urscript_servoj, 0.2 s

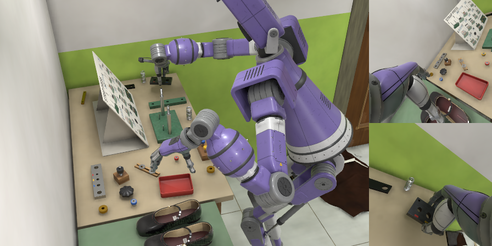R joints 91 32 -60 69 27 -105 103, 622 -313 68, 0 0 -100, 18 -98 0, 47, tips 15 15 124, 24 77 125, 6 77 125, -10 40 59. L joints -1 53 69 131 79 -98 7, 312 440 228, 0 0 -100, -100 0 0, 96, tips 15 12 123, 21 -106 124, 4 -106 125, -13 -107 122. Torso joints 407. Base. Camera -36 1410 1155, 24 -77 -59, -96 -28 -3
servoj([1.5845, 0.5502, -1.0485, 1.1994, 0.4728, -1.8357, 1.8025]) # right
rq_move(131) # right
set_thumb([0.015, 0.015, 0.124]) # right
set_index([0.024, 0.077, 0.125]) # right
set_middle([0.006, 0.077, 0.125]) # right
set_ring([-0.010, 0.040, 0.059]) # right
servoj([-0.0136, 0.9333, 1.2068, 2.2922, 1.3734, -1.7181, 0.1146]) # left
rq_move(0) # left
set_thumb([0.015, 0.012, 0.123]) # left
set_index([0.021, -0.106, 0.124]) # left
set_middle([0.004, -0.106, 0.125]) # left
set_ring([-0.013, -0.107, 0.122]) # left
set_torso([0.407])
set_base([0.000, 0.000, 0.0000])

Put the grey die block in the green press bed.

servoj([1.6153, 0.6284, -1.0631, 1.4163, 0.5320, -1.8886, 1.7259]) # right
rq_move(169) # right
set_thumb([0.017, 0.037, 0.120]) # right
set_index([0.023, 0.066, 0.124]) # right
set_middle([0.006, 0.066, 0.122]) # right
set_ring([-0.010, 0.041, 0.058]) # right
servoj([-0.0124, 0.9340, 1.2108, 2.2919, 1.3759, -1.7206, 0.1146]) # left
set_torso([0.406])
